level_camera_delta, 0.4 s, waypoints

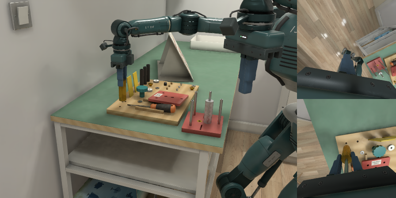R -100 380 1080, 0 100 0, 27 0 96, 28. L 206 207 565, 0 100 0, -45 0 89, 0. Base. Camera 1310, 1 39 92, 100 -1 0

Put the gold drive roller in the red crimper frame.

R643438447500501500492 L500500500500500500501 B500500500
